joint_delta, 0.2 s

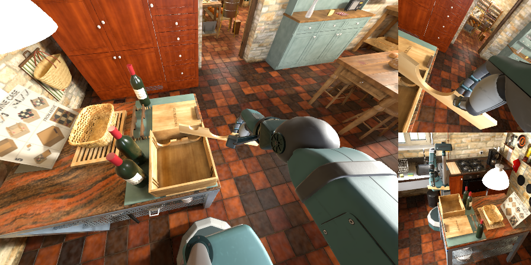R joints -77 -14 118 32 14, 140 444 1288, -11 18 -98, 41 90 12, 3, tips 16 37 124, 21 55 125, 4 55 124. Torso joints 701. Base. Head 75 55. Camera -41 243 1642, 15 55 -82, 97 -26 0

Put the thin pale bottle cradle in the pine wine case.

R466508539464496497t503517494i499489495m500496498 B500500500 E499500
